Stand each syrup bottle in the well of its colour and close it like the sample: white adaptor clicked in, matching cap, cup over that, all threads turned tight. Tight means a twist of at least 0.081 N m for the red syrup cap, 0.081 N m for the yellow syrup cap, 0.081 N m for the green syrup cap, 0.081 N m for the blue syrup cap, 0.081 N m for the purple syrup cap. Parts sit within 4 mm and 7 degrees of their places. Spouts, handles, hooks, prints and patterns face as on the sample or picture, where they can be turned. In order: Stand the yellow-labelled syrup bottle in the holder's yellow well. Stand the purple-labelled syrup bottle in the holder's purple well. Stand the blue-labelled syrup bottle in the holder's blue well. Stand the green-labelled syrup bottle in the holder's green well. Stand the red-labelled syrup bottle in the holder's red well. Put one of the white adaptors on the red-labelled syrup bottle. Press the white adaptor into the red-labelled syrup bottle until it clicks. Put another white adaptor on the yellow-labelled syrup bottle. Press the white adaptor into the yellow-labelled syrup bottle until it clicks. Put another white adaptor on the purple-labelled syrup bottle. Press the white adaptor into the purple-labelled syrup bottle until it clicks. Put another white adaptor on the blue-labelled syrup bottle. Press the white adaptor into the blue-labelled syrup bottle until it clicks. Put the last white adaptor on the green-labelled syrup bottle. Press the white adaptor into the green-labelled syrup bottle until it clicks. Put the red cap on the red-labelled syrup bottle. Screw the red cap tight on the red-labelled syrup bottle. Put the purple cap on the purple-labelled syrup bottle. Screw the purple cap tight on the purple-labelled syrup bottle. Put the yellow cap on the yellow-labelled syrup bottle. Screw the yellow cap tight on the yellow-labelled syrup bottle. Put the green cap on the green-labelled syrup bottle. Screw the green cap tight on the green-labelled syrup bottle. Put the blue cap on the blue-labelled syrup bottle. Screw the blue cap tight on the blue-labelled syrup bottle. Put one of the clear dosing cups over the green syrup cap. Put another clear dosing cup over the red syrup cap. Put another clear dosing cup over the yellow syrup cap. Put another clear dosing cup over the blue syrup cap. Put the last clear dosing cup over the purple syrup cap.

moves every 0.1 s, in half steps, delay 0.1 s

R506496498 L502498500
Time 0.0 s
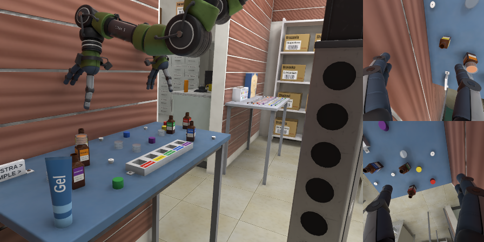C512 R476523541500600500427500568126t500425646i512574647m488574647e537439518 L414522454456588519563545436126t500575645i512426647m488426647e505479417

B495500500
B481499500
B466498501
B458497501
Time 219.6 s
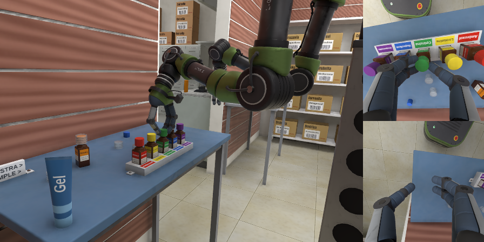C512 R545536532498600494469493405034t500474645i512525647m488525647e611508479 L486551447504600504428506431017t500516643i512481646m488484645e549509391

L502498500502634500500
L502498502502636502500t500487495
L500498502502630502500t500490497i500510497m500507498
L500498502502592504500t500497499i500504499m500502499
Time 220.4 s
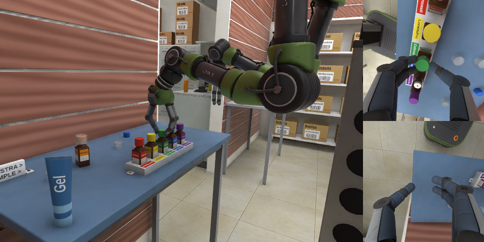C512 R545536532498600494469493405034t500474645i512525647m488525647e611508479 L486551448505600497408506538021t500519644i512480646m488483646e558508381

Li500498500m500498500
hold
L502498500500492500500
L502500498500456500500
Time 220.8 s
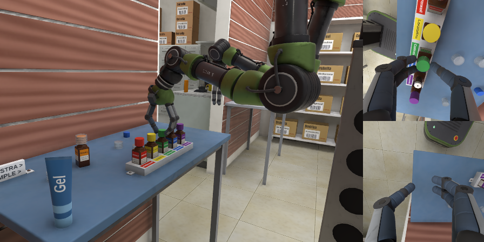C512 R545536532498600494469493405034t500474645i512525647m488525647e611508479 L486551448505600498408506538025t500521644i512478646m488481646e559508381

L500500498500412500500
L500500496500380500500
L500498498500366500500
L500498496500364500500
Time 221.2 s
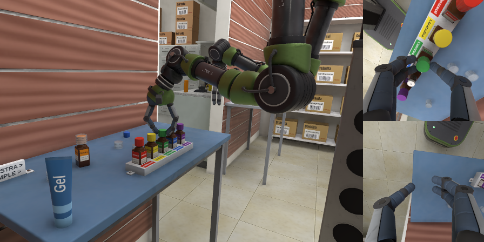C512 R545536532498600494469493405034t500474645i512525647m488525647e611508479 L486551447507600500400507499025t500521644i512478646m488481646e556508383

L502496498500370502500t500498501i500504500m500502501
L500496498498406502500t500499500i500503499m500501500
L502498498498450500500t500488496i500511497m500509497
Lt500477490i500518493m500518493
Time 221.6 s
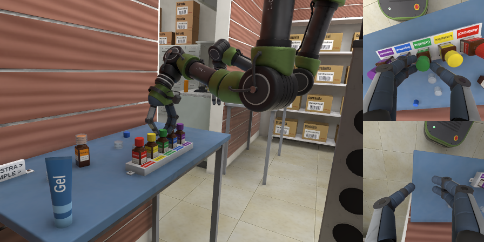C512 R545536533498600494469493405034t500474645i512525647m488525647e611508479 L486550447504600505428506431023t500521645i512480646m488481646e550509390

L502500498500504500500t500475488i500521492m500520492
L500498500500544500500i500521492
L500498502500588500500t500480491m500516494
L500498502500622500500t500485494i500517494m500512496
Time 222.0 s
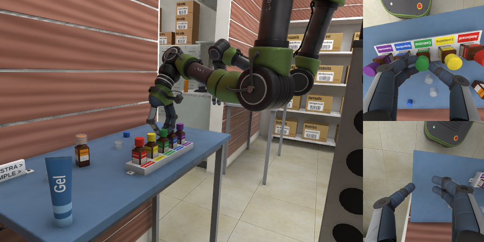C512 R545536532498600494469493405034t500474645i512525647m488525647e611508479 L486551447504600504428506431016t500516643i512481646m488486645e549509390

L502498500502634502500t500489497i500513496m500508498
L502498500502636502500t500488496i500514496m500510497
L502498502502628502500t500490496i500511496m500508497
L500498502502592502500t500496498i500504499m500503499
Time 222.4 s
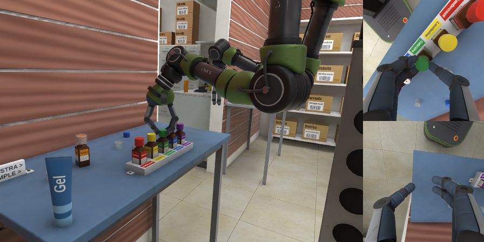C512 R545536532498600494469493405034t500474645i512525647m488525647e611508479 L486551447507600500400507498017t500517644i512481646m488485645e556508383

L500498500502550502500t500500499i500499500m500499500
Lt500501500i500498500m500498500
L502500498502498500500t500502500i500497500m500497500
L502500498500456500500
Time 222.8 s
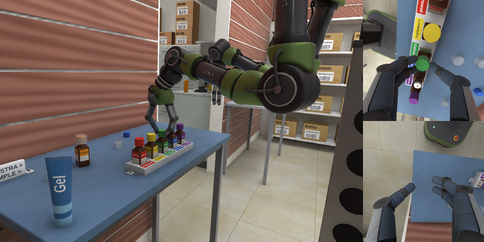C512 R545536532498600494469493405034t500474645i512525647m488525647e611508479 L486551448505600498408506538019t500519644i512480646m488484646e559508381

L502500496500412500500
L502498498500380500500
L500498498500366500500
L500498498500362500500
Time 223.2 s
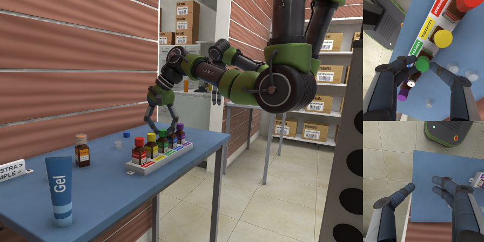C512 R545536532498600494469493405034t500474645i512525647m488525647e611508479 L486551447506600499401506509023t500520644i512478646m488482646e556508383

L500498498500370502500t500499501i500504500m500501501
L500498498498408502500
L502498498498450500500t500498502
Lt500496499i500503499m500503499
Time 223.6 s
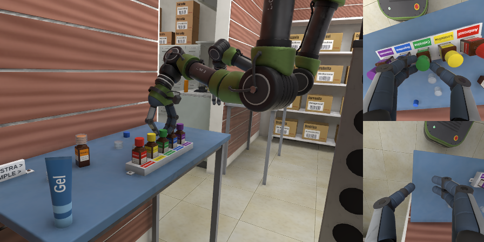C512 R545536533498600494469493405034t500474645i512525647m488525647e611508479 L486551447504600505428506431022t500520645i512480646m488482646e550509390

L502498498500502500500t500484493i500512495m500512495
L500500500500546500500t500475487i500520492m500520491
L500500502500590500500t500480490i500518493m500515494
L500498502500622500500i500519493m500515494
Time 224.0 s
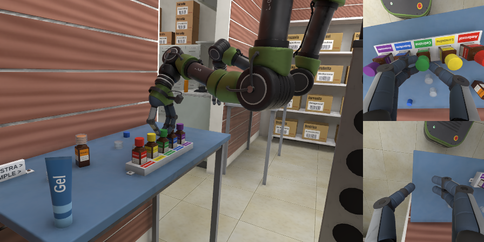C512 R545536532498600494469493405034t500474645i512525647m488525647e611508479 L486551447504600504428506431016t500517644i512481646m488486645e549509390

L502498500500634500500t500481492i500520493
L502498500502638502500
L500498502502630502500
L500496502504592502500
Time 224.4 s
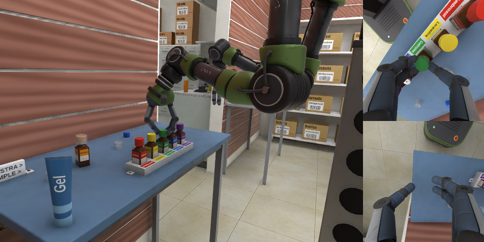C512 R545536532498600494469493405034t500474645i512525647m488525647e611508479 L486551447507600499400507499016t500516643i512481646m488486645e555508384

L500496500502550502500t500482492i500520492m500512495
Lt500483493m500508497
L500498498t500485494i500520492m500505498
Lt500487495i500519493m500504499
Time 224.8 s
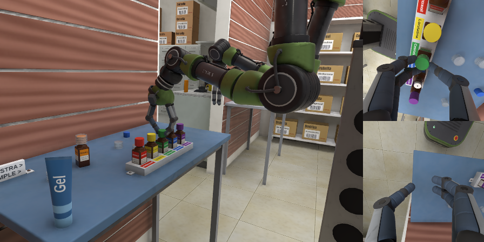C512 R545536533498600494469493405034t500474645i512525647m488525647e611508479 L486551448506600497408506538014t500516643i512480647m488490644e558508381

Lt500490496i500514495m500503499
L502498498t500497499i500505499m500501500
L502496500t500501500i500499500m500500499
L502496500500500500500t500502500i500498500m500498500
Lt500503500i500497500m500497500
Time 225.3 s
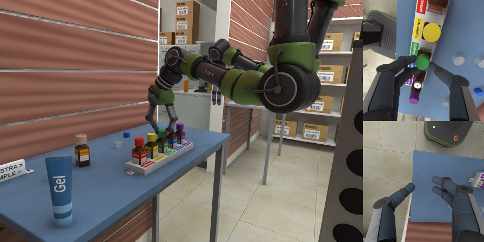C512 R545536533498600494469493405034t500474645i512525647m488525647e611508479 L486551448505600498408506538016t500517644i512479647m488490645e558508381

L502498498t500504500i500496500m500495500
L502494498t500506501m500489501
L502480500t500506501i500499499m500489501
L498464506500498500500m500491501
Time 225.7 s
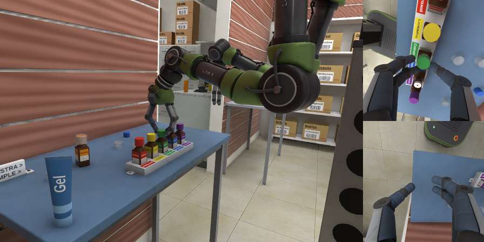C512 R545536532498600494469493405034t500474645i512525647m488525647e611508479 L486550448505600498408506538025t500521644i512475647m488485645e558508381

L486456521500496500500m500495502
L471460540502494500500t500501501m500497501
L451478564500492500500t500501501
L435498585500492500500
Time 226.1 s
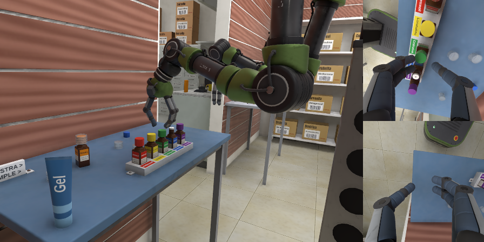C512 R545536532498600494469493405034t500474645i512525647m488525647e611508479 L484544451505600498407506536033t500525645i512475646m488476646e555509385

L426516601500492500500
L422528606500494500500
L422532606500494500500
L422534606502494502500
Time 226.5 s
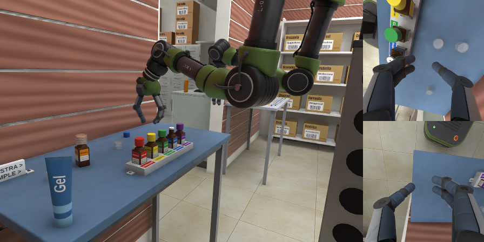C512 R545536533498600494469493405034t500474645i512525647m488525647e611508479 L471546467506600498405507532034t500526646i512475646m488475646e541508400

L422534606502492502500
L422536606502492502500
L422536606502492502500
L424536603502492502500
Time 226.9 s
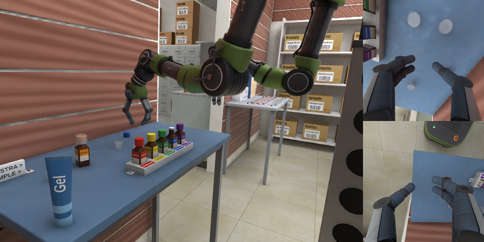C512 R545536532498600494469493405034t500474645i512525647m488525647e611508479 L459551483506600498404507528034t500526646i512475646m488475646e527503416

L433536589502494502500
L446536572502494502500
L464534547
L480528527502496502500
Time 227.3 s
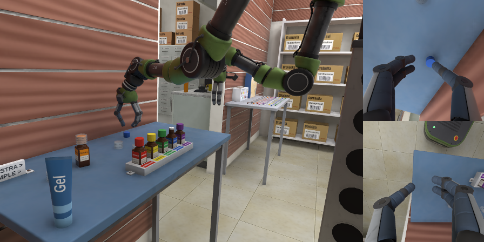C512 R545536533498600494469493405034t500474645i512525647m488525647e611508479 L445559502506600498403506524034t500526646i512475646m488475646e514492432

L491518511
hold
hold
hold
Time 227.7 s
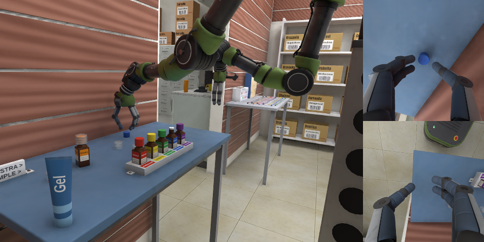C512 R545536532498600494469493405034t500474645i512525647m488525647e612508479 L443563506505600499403506522034t500526646i512475646m488475646e511488437

L502512498
L502526496
L502534496
L502532496t500495500i500503500m500504500
